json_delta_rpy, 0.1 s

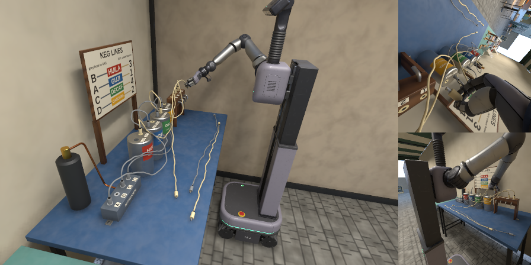R 549 -111 313, 89 -1 -46, -9 98 -19, 9, tips 12 27 104, 20 49 105, 5 47 105, -8 36 46. Base. Camera 226 1251 726, 14 -86 -48, -98 -19 5

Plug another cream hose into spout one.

{"arm": {"position": {"x": 18.5, "y": -1.1, "z": 4.7}, "rotation": {"roll": 1.6, "pitch": -2.1, "yaw": -2.7}, "grip": 0.00}}
